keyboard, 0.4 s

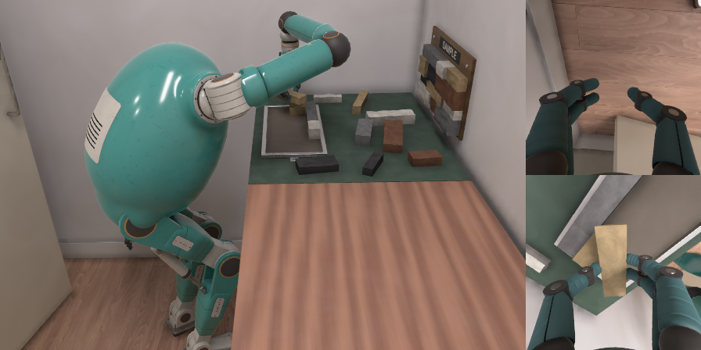R 76 593 1650, 1 100 0, -70 1 -71, 30, tips 0 -24 145, 12 23 147, -12 23 146. L -586 1236 1689, -6 100 5, -2 5 -100, 40, tips 0 29 146, 12 -28 147, -12 -28 147. Base. Camera 1484, -2 49 87, 100 3 0

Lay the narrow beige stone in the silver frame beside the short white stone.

R> d27 f5 s89 e17 x15
